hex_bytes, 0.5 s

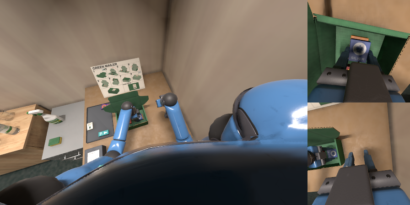R 52 656 368, -14 90 42, 95 0 31, 32. L -140 834 326, 17 98 5, 31 -1 -95, 54. Base. Camera 869, 0 87 49, 100 0 0

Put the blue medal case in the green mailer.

800800800800800800A968037FF7F080080080046A800800800
